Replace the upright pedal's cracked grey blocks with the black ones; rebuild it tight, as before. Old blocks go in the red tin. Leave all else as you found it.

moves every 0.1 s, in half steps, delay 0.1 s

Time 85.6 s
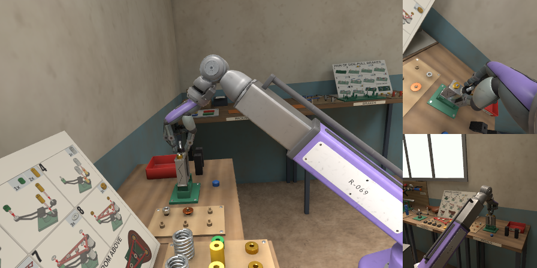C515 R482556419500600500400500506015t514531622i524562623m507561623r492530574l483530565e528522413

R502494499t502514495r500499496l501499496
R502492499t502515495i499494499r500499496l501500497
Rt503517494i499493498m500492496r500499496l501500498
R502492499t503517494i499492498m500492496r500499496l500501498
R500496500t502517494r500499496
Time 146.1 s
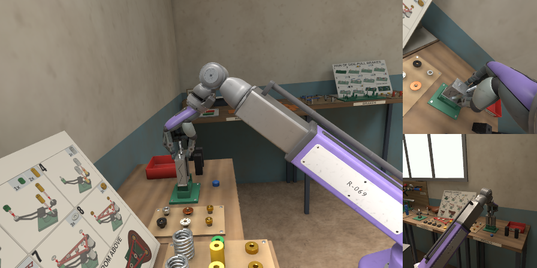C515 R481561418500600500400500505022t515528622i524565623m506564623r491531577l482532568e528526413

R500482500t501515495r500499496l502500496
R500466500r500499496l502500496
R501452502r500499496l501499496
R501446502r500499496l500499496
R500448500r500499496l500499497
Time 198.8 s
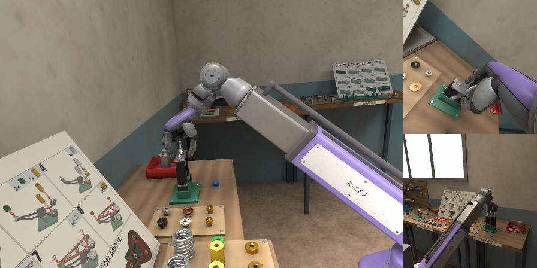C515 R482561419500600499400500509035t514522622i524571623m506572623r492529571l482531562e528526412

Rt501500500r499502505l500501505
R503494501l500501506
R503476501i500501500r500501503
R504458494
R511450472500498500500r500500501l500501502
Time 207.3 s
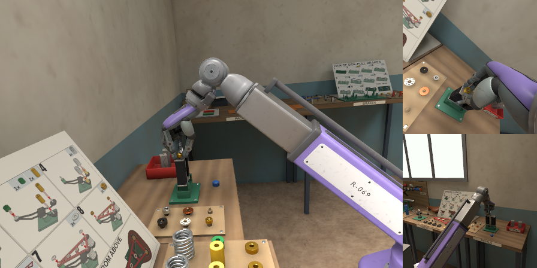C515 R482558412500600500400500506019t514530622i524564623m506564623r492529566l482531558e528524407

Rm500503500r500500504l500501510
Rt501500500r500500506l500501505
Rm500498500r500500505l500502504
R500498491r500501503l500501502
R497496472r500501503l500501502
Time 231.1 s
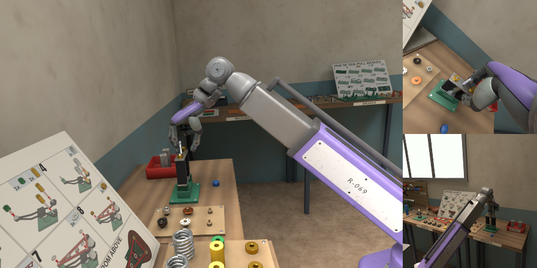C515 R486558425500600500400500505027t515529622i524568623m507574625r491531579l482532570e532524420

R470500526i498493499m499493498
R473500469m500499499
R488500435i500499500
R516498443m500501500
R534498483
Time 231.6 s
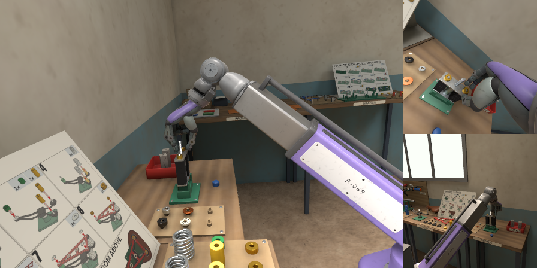C515 R482558422500600500400500506021t515529622i524565623m506566622r491531579l482532570e529524415

R531498536
R513500567m500499500
R490500561i499496500m499492499
R472500525
R471500469i498493499m500499500
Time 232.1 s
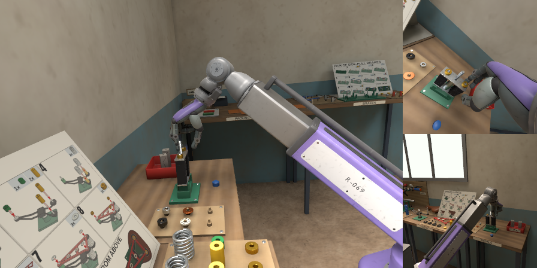C515 R485558430500600500400500506023t515529622i524568623m506566623r491531579l482532570e529523423

R489500436i500499500
R517498445
R536498482
R531498536
R513500567
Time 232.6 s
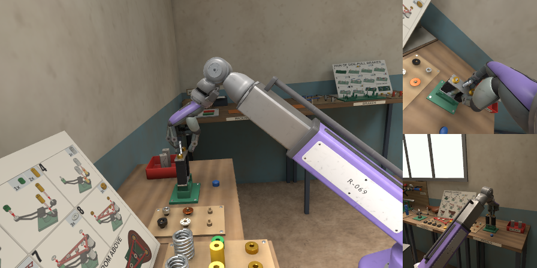C515 R486558421500600500400500506026t515529622i524570624m507570624r491531579l482532570e532524417

R490500561i499495499m498492498
R472500534
R474500511i498493498m500499499
Ri500499500
Ri500501500m500501500
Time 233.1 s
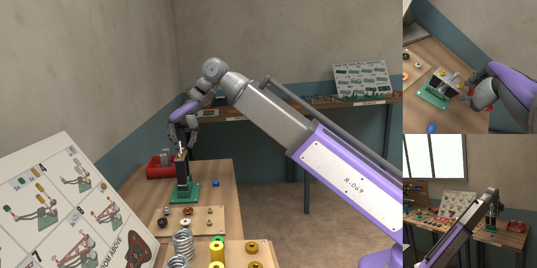C515 R483558431500600500400500506021t515529622i523564622m506565622r491531579l482532570e528523424

hold
hold
R499498476
R497498441
R509498433
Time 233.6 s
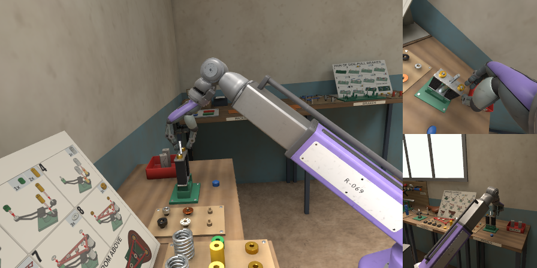C515 R482558426500600500400500506021t515530622i523566623m506566623r491531579l482532570e528523419

R529500459
R535498512
R524500557
R502500568i500496500m500496499
R477500545m500491498
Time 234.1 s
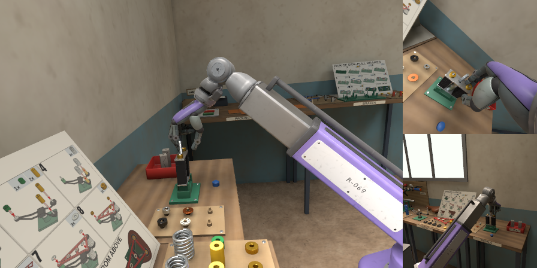C515 R486558428500600500400500505026t515530622i525573624m506568623r491531579l482532570e532524421

R470500497i498491499m500497500
R476498447m500499500
R503498434i500499500m500501500
R529498459i500501500
R537498511
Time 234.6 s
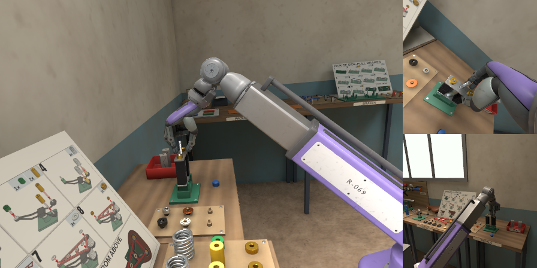C515 R484558421500600500400500506022t515529622i524566623m506566623r491531579l482532570e530524415

R524500557
R501500569m499496499
R476500546m498490498
R470500497i498491499m500497499
R478500446i500497500
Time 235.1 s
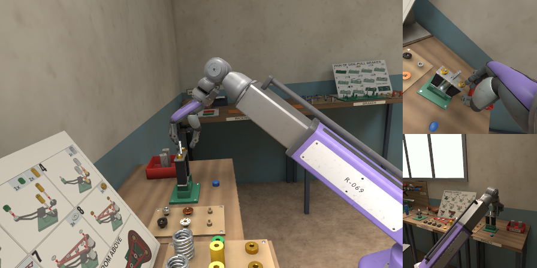C515 R483558429500600500400500506022t515529622i524566623m506565623r491531579l482532570e528523422

R504500436m500501500
R529498459i500501500
R535498512
R524498557
R501500569i500495499m500495499
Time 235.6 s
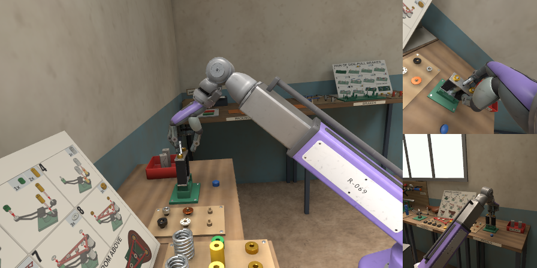C515 R486558425500600500400500505027t515530622i524568623m507574624r491531579l482532570e532524418

R477500545m499490498
R469500495i498491499m500497500
R478498446
R502500437i499500500m500501500
R530500461i500501500
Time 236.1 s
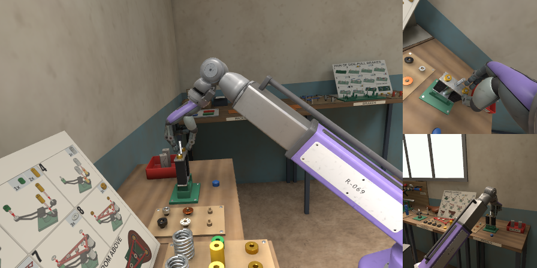C515 R483558422500600500400500506021t515529622i524565623m506565623r491531579l482532570e528524416

R536498509
R523498556
R502500566m500494499
R477500545m499490498
R470500497i498491499m500497499
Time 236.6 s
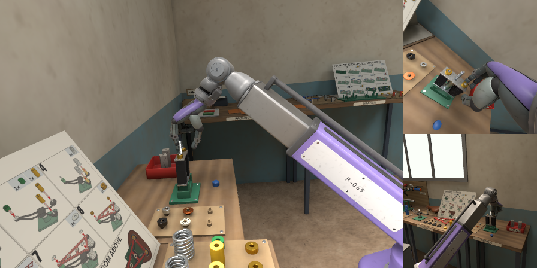C515 R485558430500600500400500506023t515529622i524569623m506566623r491531579l482532570e530524423

R476500447i499496500
R502500437i500499500m500501500
R529498459i500501500
R537498511
R526498556
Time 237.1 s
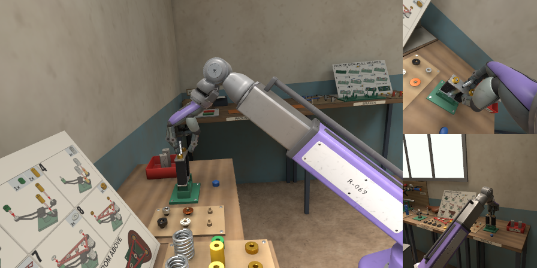C515 R486558421500600500400500506026t515530622i524570623m507570624r491531579l482532570e531524415

R501500569
R476500546m499490498
R470500497i498491499m500497499
R478500446i499497500
R503500434m500501500
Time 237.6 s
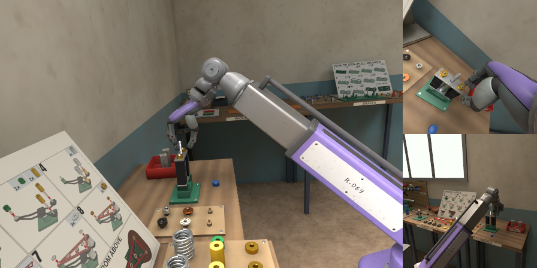C515 R482558426500600500400500506021t515529622i524565623m506565622r491531579l482532570e528523420

R529498459i500501500
R537498511
R524500557
R501500569i500495499
R477500547m499490498
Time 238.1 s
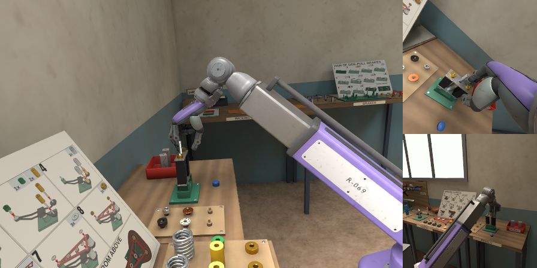C515 R486558428500600500400500505027t515530622i526573624m506569623r491531579l482532570e532524421

R470500520i498491499m500497499
hold
Ri499500500
Ri500501500
hold
R500498491
R498498461
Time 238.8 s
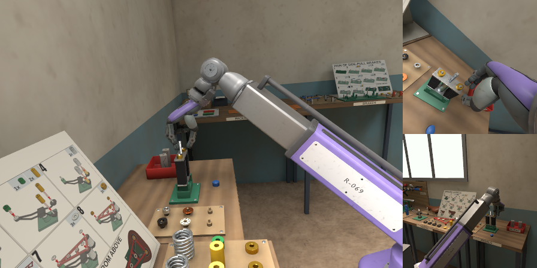C515 R482558431500600500400500506021t515530622i524566623m506566622r491531579l482532570e528523423

R501500435
R517500445
R531498482
R529498535
R512500565i500499500m500499500
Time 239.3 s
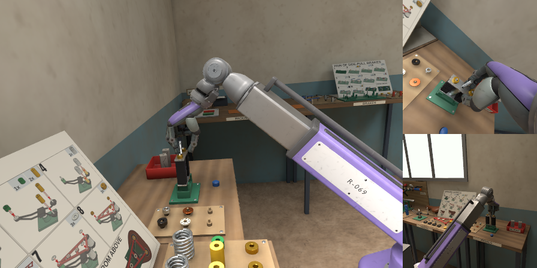C515 R485558422500600500400500506025t515530622i524569623m507569623r491531579l482532570e532524417

R490500561m499493499
R474500524i498494499
R473498469m500499500
R488498435i500499500
R514498444m500501500
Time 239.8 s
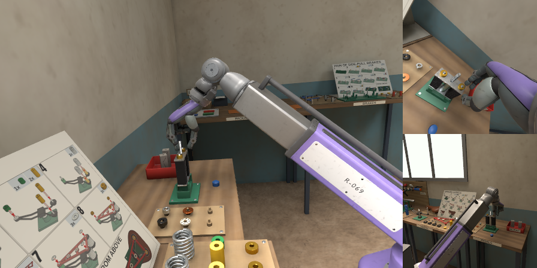C515 R482558426500600500400500506021t515529622i523565622m507565623r491531579l482532570e528523418

R532500484
R529500537
R513500567
R490500561m498493499
R474500524m499495499
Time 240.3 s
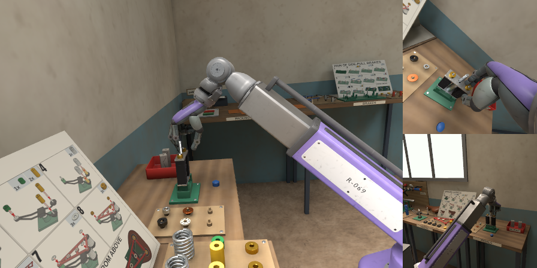C515 R485558429500600500400500505024t515530622i525570623m506567623r491531579l482532570e531524422

R473498469i498494499m500499499
R488500435i499499500
R514500444m500501500
R531498482
R529498537
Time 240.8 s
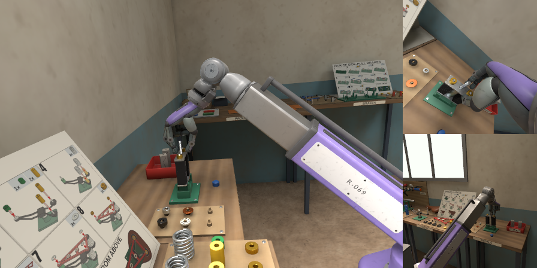C515 R484558421500600500400500506022t515529622i523566623m506566623r491531579l482532570e531524415

R513500567i500499500
R490500561m499493499
R473500531i499493499m500495499
R477498507m500499500
Ri500499500
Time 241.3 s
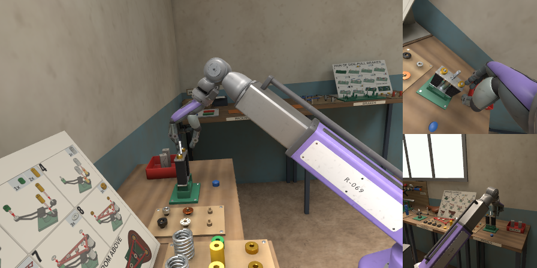C515 R483558431500600500400500506021t515529622i524566623m506566623r491531579l482532570e528523423

hold
R500500500
hold
R501486497t500496500i500504500m500504500
R501462493t500495500i500505500m500505500
R501458466
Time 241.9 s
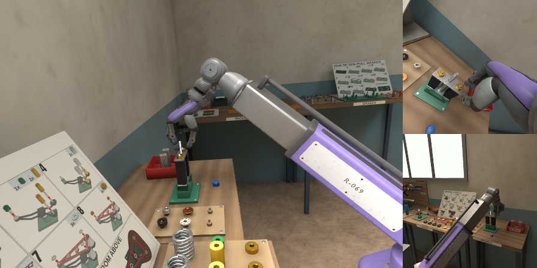C515 R482557430500600500400500506026t515528622i524568623m506568623r491531579l482532570e528521423

R502472428
R502492396t500499500
R502500383
R504516382
R505536388
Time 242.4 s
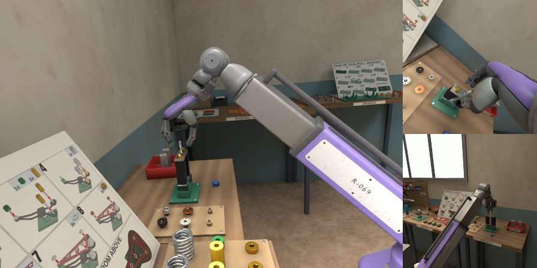C515 R483552410500600500400500506031t515525622i524571623m506571623r491531579l482532570e529519403

R507558396
R507574405
R507584411
R506584419
R505586433
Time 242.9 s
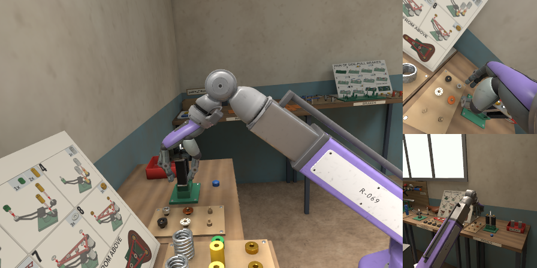C515 R484569386500600500400500506031t515524622i524571623m506571623r491531579l482532570e532536383

R503582456
R503572479
R503556492
R502534499
R501514502
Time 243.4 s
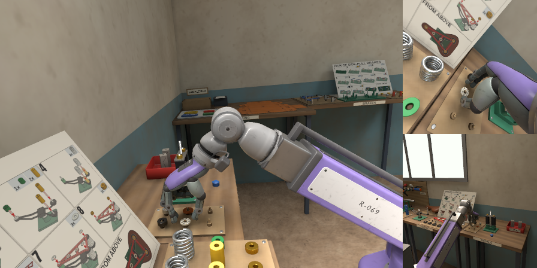C515 R485586378500600500400500506031t515524622i524571623m506571623r491531579l482532570e534550378

hold
hold
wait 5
R501500502t500502500i500496500m500498500
Rt500505500i500493500m500495500
Ri500493500m500495500
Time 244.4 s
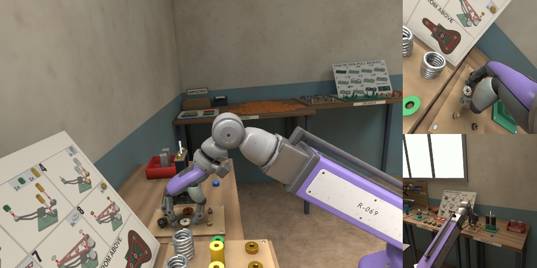C515 R485587378500600500400500506029t515525622i524568623m506570623r491531579l482532570e534551379

Rt500504500i500493499m500495500
Rt500504500i500494499m500495500
Rt500499500i500499500m500495500
Rm500495500
Rm500494500
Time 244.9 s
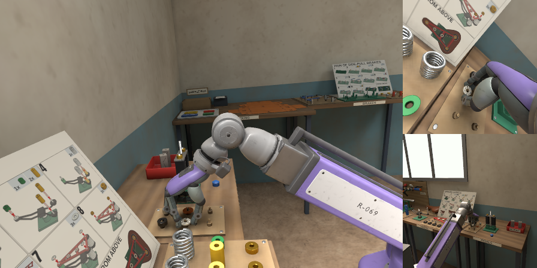C515 R485587378500600500400500506020t515528622i524563623m506562623r491531579l482532570e534551379

Rt501507498i499497499m500499499r500500499
Rt501509498i499495499m500498498r500499496l501499497
R501494502l501499496
R501480502m500496498r500499496
R500460504t500508498i499494499r500499496l501499496
